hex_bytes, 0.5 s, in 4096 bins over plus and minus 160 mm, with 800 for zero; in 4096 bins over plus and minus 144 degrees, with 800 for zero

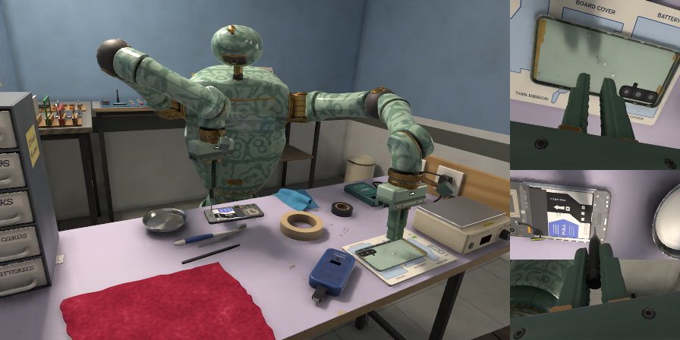R -101 323 768, -1 100 0, -76 -1 -65, 11. L 345 367 624, 2 100 -7, -88 -1 -47, 12. Base. Camera 419, 2 34 94, 100 -5 0

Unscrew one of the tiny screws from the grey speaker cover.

8007F97DB800800800FFF800800800800800800E3B800800800
